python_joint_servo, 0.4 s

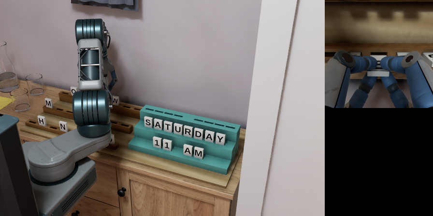R joints 24 -53 37 81 1 62 -17, 613 156 117, 0 0 -100, 70 72 0, 16, tips 0 -17 156, 16 0 157, 0 18 157, -17 0 157. Torso joints 582. Base. Camera -654 -722 917, 78 36 -51, 42 -91 -1
arm.servo_j([0.413, -0.924, 0.650, 1.406, 0.009, 1.082, -0.294])
arm.gripper.move(0.016)
arm.move_thumb(0.000, -0.017, 0.156)
arm.move_index(0.016, 0.000, 0.157)
arm.move_middle(0.000, 0.018, 0.157)
arm.move_ring(-0.017, 0.000, 0.157)
torso.move(0.582)
base.move(0.000, 0.000, 0.000)

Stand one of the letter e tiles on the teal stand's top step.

arm.servo_j([0.385, -0.891, 0.585, 1.360, 0.013, 1.194, -0.303])
arm.gripper.move(0.001)
arm.move_thumb(0.000, -0.012, 0.154)
arm.move_index(0.004, 0.000, 0.151)
arm.move_middle(0.000, 0.007, 0.152)
arm.move_ring(-0.007, 0.000, 0.151)
